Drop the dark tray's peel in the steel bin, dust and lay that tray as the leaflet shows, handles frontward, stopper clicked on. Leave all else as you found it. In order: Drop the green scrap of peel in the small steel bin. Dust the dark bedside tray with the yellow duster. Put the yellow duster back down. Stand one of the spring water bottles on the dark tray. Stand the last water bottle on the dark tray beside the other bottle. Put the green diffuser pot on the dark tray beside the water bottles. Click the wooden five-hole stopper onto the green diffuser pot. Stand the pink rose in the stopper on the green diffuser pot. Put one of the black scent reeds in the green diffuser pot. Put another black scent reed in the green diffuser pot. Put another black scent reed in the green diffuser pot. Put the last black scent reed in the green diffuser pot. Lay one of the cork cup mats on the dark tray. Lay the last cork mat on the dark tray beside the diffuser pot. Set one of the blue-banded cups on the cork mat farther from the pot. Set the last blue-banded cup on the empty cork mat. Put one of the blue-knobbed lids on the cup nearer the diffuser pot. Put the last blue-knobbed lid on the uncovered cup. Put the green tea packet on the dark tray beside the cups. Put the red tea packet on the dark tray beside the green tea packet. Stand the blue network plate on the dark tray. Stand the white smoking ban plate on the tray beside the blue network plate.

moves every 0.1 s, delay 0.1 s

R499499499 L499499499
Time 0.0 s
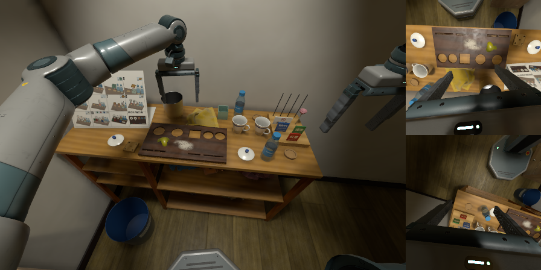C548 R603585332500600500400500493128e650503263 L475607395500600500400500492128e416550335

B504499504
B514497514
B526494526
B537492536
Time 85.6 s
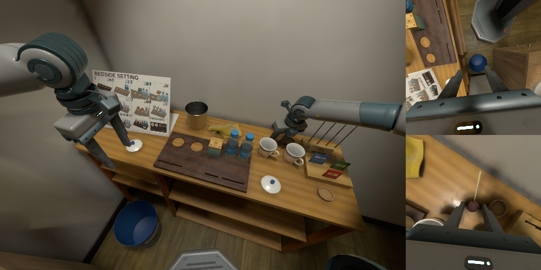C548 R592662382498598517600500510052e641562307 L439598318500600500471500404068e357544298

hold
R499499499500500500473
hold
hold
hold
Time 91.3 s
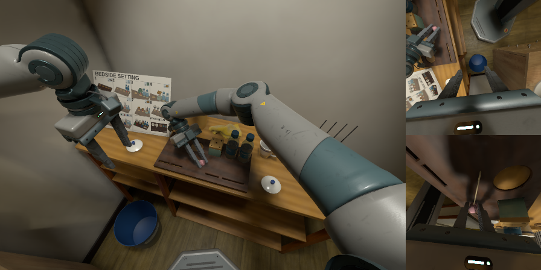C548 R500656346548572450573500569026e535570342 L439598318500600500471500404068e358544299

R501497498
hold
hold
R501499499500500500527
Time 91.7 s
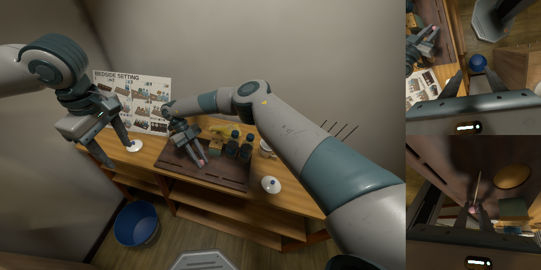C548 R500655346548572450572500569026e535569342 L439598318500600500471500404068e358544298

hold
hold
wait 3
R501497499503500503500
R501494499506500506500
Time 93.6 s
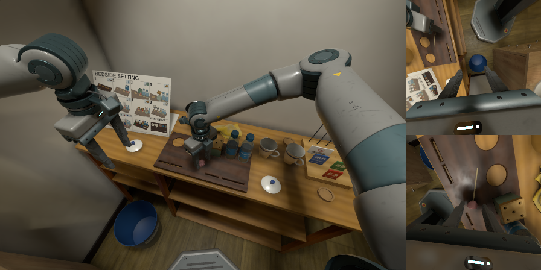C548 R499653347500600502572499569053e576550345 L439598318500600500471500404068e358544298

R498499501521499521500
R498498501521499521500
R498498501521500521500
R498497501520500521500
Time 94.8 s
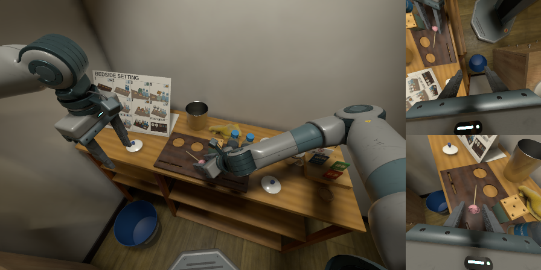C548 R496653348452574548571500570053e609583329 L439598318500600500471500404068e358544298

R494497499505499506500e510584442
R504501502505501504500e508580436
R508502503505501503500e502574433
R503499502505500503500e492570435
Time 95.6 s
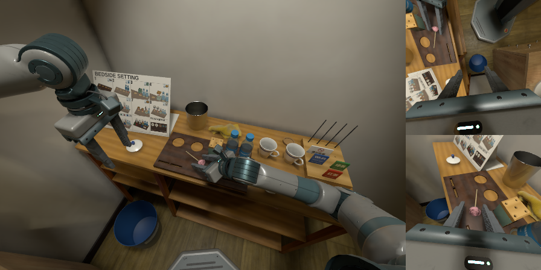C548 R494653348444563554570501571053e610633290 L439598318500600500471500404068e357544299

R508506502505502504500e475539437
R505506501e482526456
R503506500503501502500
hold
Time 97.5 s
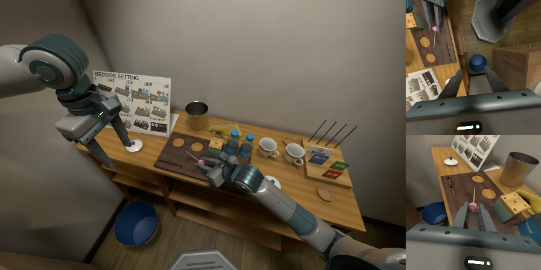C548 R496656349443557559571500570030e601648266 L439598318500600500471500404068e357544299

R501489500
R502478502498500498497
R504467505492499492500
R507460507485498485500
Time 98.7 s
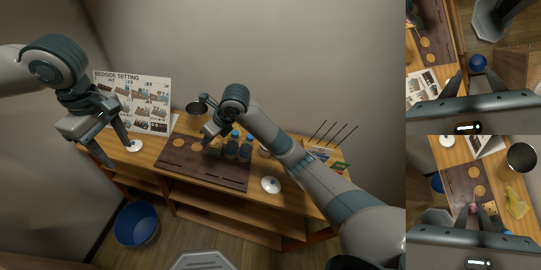C548 R503628355474593525568500574025e584615323 L439598318500600500471500404068e358544299

R517458512481498478500e496392546
R519456515480498477500e488390537
R520455518479497476500e479389528
R521474519478497475500e469406519
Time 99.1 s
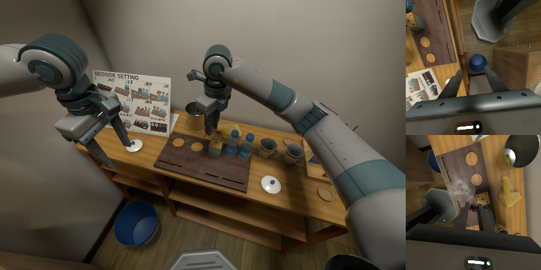C548 R508613359501600500565499576025e583579340 L439598318500600500471500404068e358544298

R520503519478498474500e455433513
R517524514483499480500e459462507 Le500500500
R511531509490499488500e473481503
R507523504e486492502
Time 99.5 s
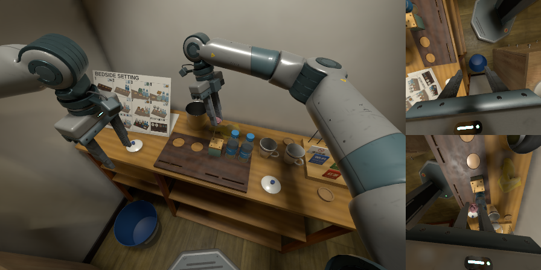C548 R514611365530592476563500578025e571554345 L439598318500600500471500404068e358544298

R503513500500500499500
R502504499
hold
hold
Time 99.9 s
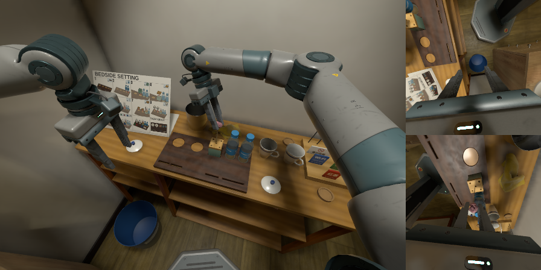C548 R516617367534590473562500578025e568552345 L439598317500600500471500404068e358544298

hold
R502501499
R502503498e498498500 Le501501501
R502505498e498496500
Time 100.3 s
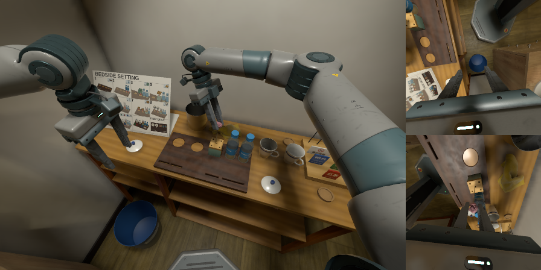C548 R516618367534590473562500578025e568552345 L439598317500600500471500404068e358544298

R502506499e497492500
R501506499e497494500
R501507499e496494500
R501507499e496495500
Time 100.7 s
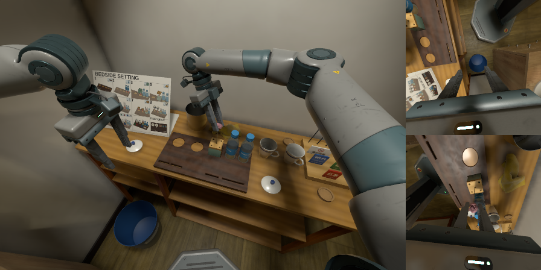C548 R516620367534590473562500578025e568549345 L439598317500600500471500404068e358544298

R501506499e496495500
R501504499e497497500
hold
hold
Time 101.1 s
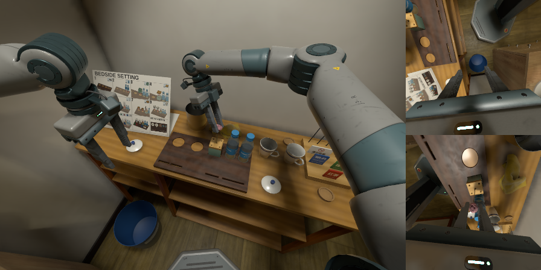C548 R516621367534590473562500578025e568547345 L439598318500600500471500404068e358543298

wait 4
R502499499
hold
hold
hold
R501508498e497501500
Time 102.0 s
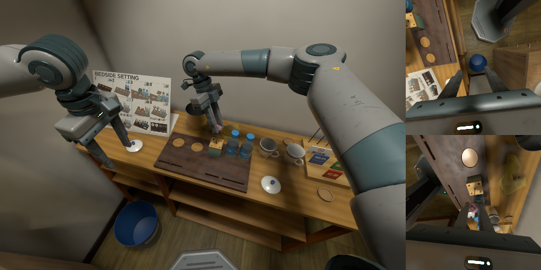C548 R516622367534590473562500578025e568547345 L439598317500600500471500404068e358544298

R501517498e495499500
R501526498e492505501
R501530499
R501528499
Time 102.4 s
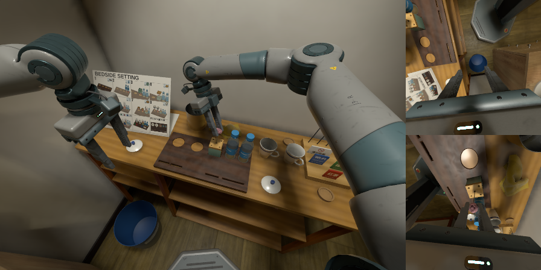C548 R516628367534590473563500578025e567547345 L439598318500600500471500404068e358544298

R502523499
R501514499
hold
R501501499
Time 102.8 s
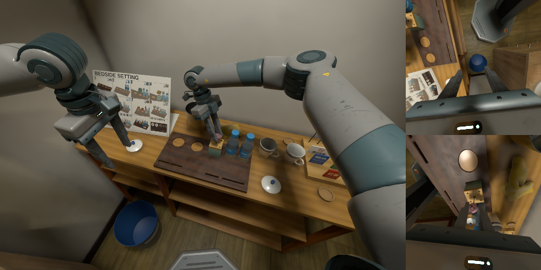C548 R516635366534590473562500578025e566551345 L439598317500600500471500404068e358543298

hold
hold
R501499499500500500523
hold
R501499499
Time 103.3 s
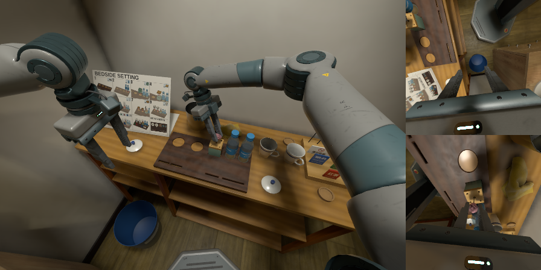C548 R516635366534590473562500578040e566551346 L439598317500600500471500404068e358543298

hold
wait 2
R501488499
R502475499
R508458500
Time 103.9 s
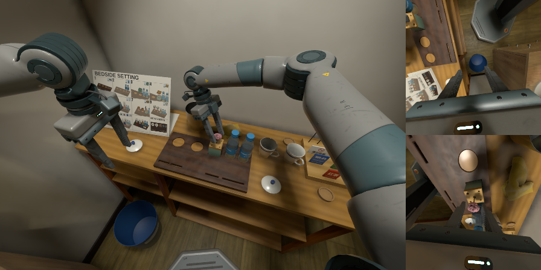C548 R516634366534590473562500578048e566551345 L439598317500600500471500404068e358543298

R516448500501499501500e516463496
R532450501502497502500e530455492
R547457504503496504500e544460489
R559470505503495505500
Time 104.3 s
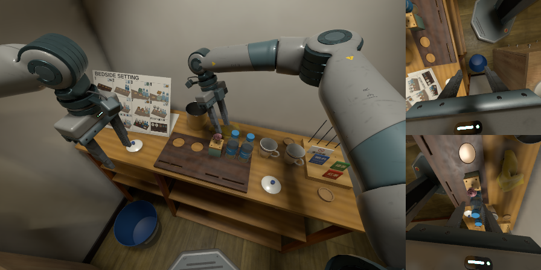C548 R523618367533591475561499579048e572540344 L439598317500600500471500404068e358544298

R565480506503495506500
R568489506504494506500
R569494506504494506500
R569497506504494506500
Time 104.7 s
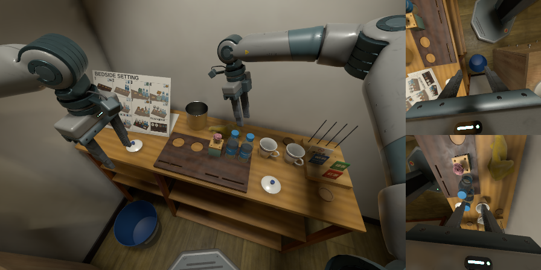C548 R543612370528594481556500583048e592533338 L439598318500600500471500404068e357544298

R569498506504494506500e559501471
R569499506504494506500
R569500506504493506500
R569501506503494506500
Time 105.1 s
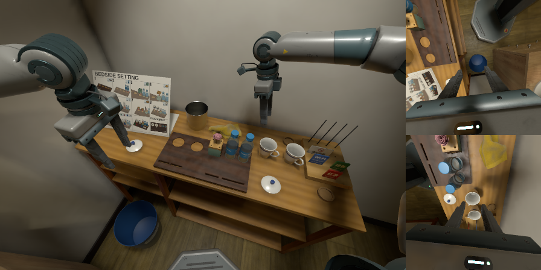C548 R566612372522597487550500587048e614533329 L439598318500600500471500404068e357544298

R569501506503494506500
R569502507504494506500
R568502506504494506500
R568502506504494506500
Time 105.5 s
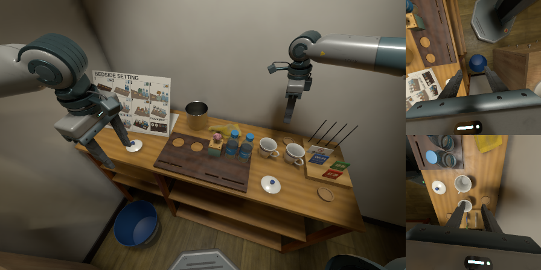C548 R589612375515599492543500590048e631536316 L439598318500600500471500404068e357544298

R568502506503494506500
R568503506503493506500
R568504505503493506500
R567503505503494506500
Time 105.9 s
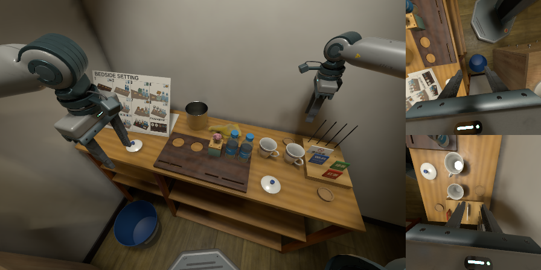C548 R612614377508600497536500593048e643540304 L439598318500600500471500404068e357544298

R564502505503494506500
R554502504502495505500
R541502503502497503500
R524500501501498502500
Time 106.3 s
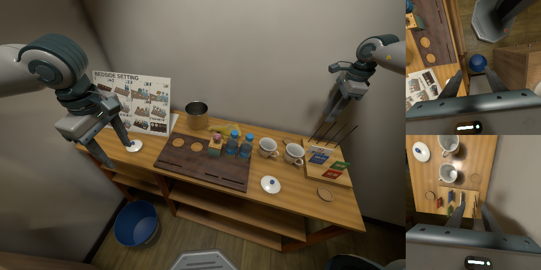C548 R630615379501600499531500595048e649544296 L439598318500600500471500404068e357544298

R511499500
hold
hold
hold
hold
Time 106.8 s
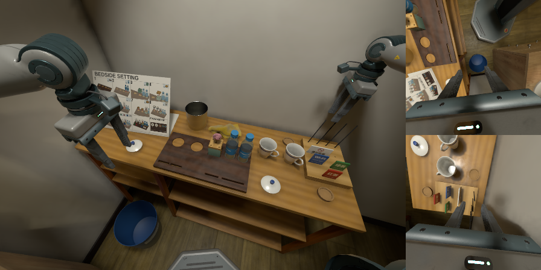C548 R637615380499600500529500596048e649545295 L439598318500600500471500404068e357544298

hold
R498498499
R497498499
hold
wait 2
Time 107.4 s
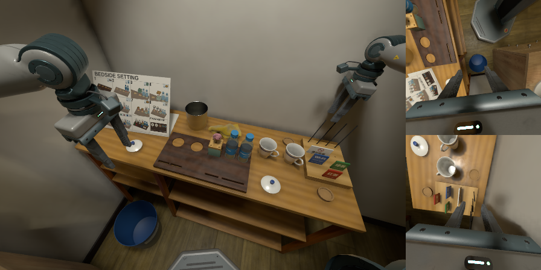C548 R636615380500600500529500596048e649545295 L439598318500600500471500404068e357544298

R495504501500500501474
R492511504500500502500e494500510
R491521504499500503500
R494527502
R496527500
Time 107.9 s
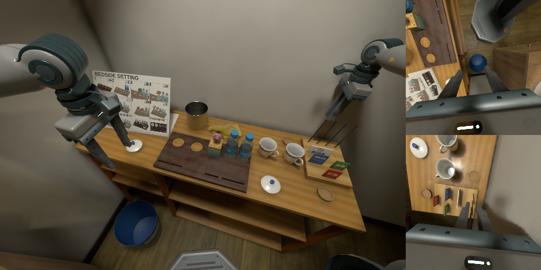C548 R635619381498600499529501596022e648545297 L439598318500600500471500404068e357544298

R498522499
R498513499
hold
hold
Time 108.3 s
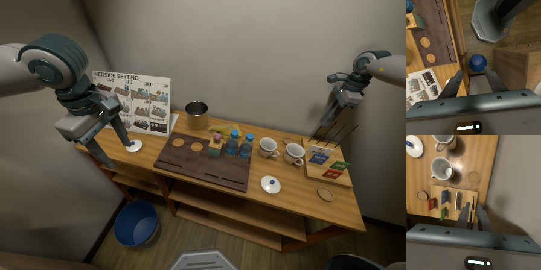C548 R634627381497600499529502596022e648548298 L439598318500600500471500404068e357544298

R499499499
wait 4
R500498499
hold
hold
hold
R499499499500500500478
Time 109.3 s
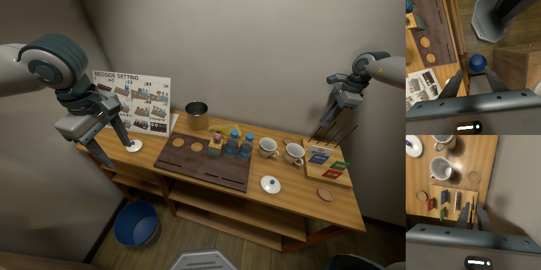C548 R634627381497600499529502596022e648548298 L439598318500600500471500404068e357544298

hold
hold
hold
R500493498
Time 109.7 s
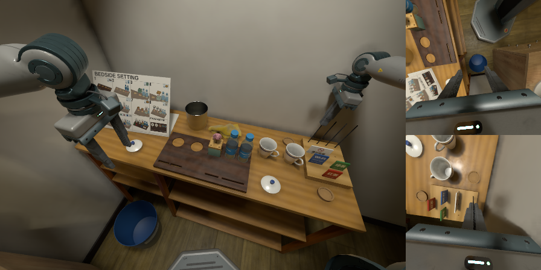C548 R634627381497600499529502596002e648548298 L439598318500600500471500404068e357544298

R500482498
R499467499
R496452498
R485446497
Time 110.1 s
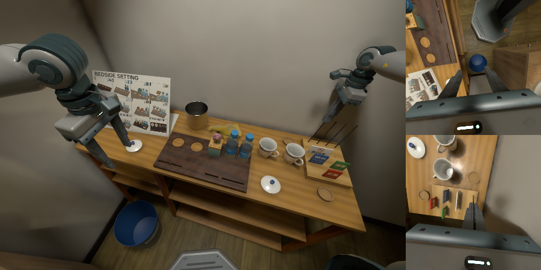C548 R634623381496600499529502596002e648547297 L439598318500600500471500404068e357544298

R470448494
R455455491
R445462489e493482506
R440467489
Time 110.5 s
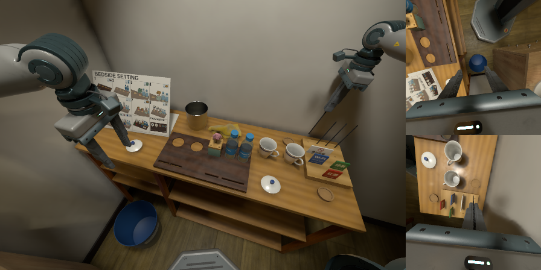C548 R626606380497600499529502596002e648541297 L439598318500600500471500404068e357544298

R438471488500500500500
R437474488
R436476487500500500500
R436477488
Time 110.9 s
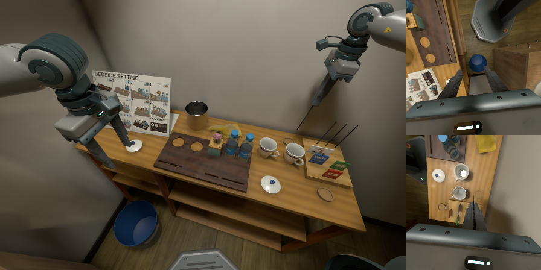C548 R604596376497600500529501596002e645536300 L439598318500600500471500404068e357544298

R436477488500500500500e478481522
R436477488
R436477488500500499500
R436477488
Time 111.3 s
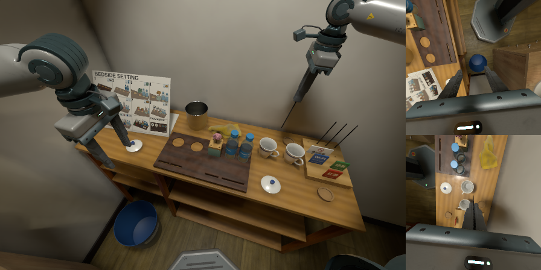C548 R585589373498600500529501596002e639530306 L439598318500600500471500404068e357544298

R436477489
R436477489
R436477490e461478526
R436477490500500500500
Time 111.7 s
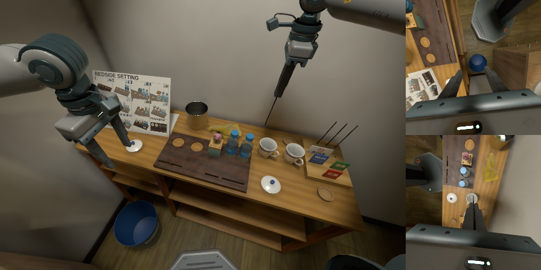C548 R561581369499600500529501596002e629524315 L439598318500600500471500404068e357544298

R436477491
R436477492
R436478493500500500500
R436483493e447481522
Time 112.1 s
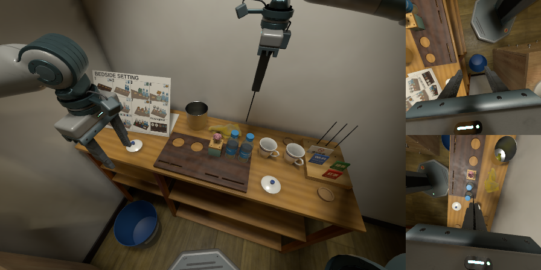C548 R540573367499600500529500596002e615517323 L439598318500600500471500404068e357544298

R435491493
R439506494500500500500
R446525495501500500500
R459544496
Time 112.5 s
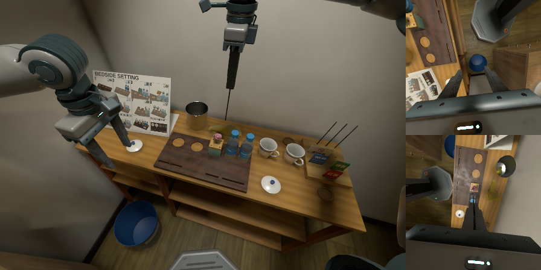C548 R521571365500600500529500596002e598511330 L439598318500600500471500404068e358544298

R473557497
R485562497e488530515
R493564498e494532513
R498557498
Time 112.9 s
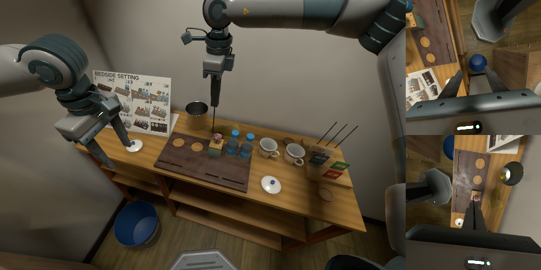C548 R509590364501600500529500596002e589518335 L439598318500600500471500404068e358544298

R500547498500500500500
R501532499
R501517499
hold
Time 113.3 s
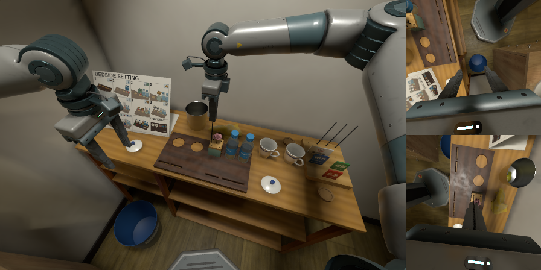C548 R509605364501600500529500596002e589527338 L439598318500600500471500404068e357544298

hold
hold
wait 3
R502500499
hold
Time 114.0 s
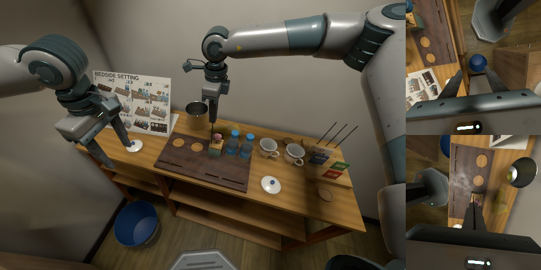C548 R509607364501600500529500596002e589528339 L439598318500600500471500404068e357544298

hold
R501499499
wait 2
R501500499
R501502499
R501505499
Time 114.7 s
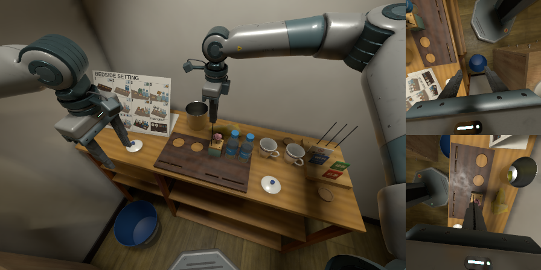C548 R509607364501600500529500596002e589528339 L439598318500600500471500404068e357544298

R501506499
R501506499
R501506499
R501506499
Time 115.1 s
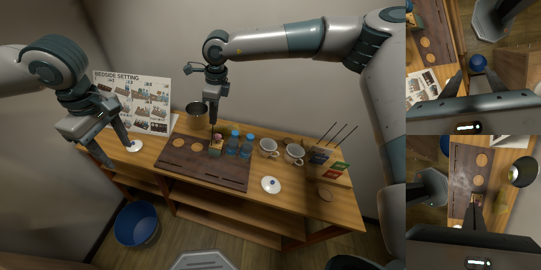C548 R509609364501600500529500596002e589529339 L439598318500600500471500404068e357544298

R501507499
R501505499
hold
hold
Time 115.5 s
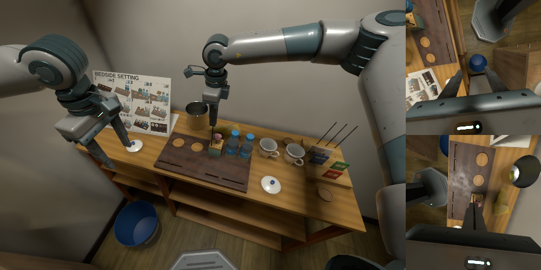C548 R509611364501600500529500596002e589531339 L439598318500600500471500404068e357544298

hold
R501508498
R501517498
R501526498
R501530499
